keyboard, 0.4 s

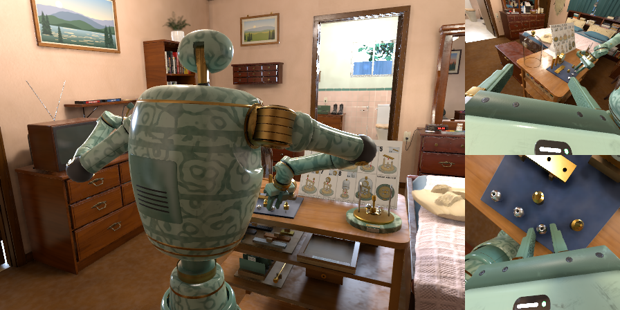R 156 503 1208, -19 89 41, 91 0 42, 30. L -338 205 1385, 92 26 29, 27 11 -96, 110. Base. Camera 537, -1 23 97, 100 2 0

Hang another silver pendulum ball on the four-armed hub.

R> a2 f6 w4
